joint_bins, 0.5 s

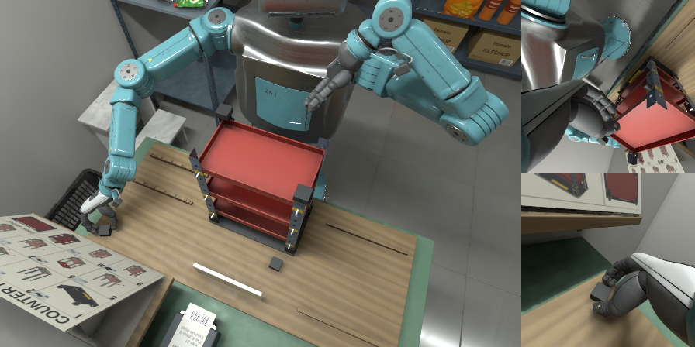R joints 85 40 -92 66 41 -59 115, 703 -366 876, 37 20 -91, 46 -89 -1, 43, tips 15 18 124, 24 76 126, 6 76 126. L joints 121 49 -49 127 -57 92 86, 341 132 1260, 79 -41 -46, 58 27 77, 16, tips 15 -31 125, 24 -62 125, 6 -62 125. Torso joints 277. Base. Camera 834 218 1785, -46 -20 -86, -39 92 -1

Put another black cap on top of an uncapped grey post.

126 124 128 121 127 131 127 95 128 132 128 128 124 128 128 125 128 128 128 128 128 128 128 128 44 128 128 128 128 128 128 128 128 128 128 128 128 128
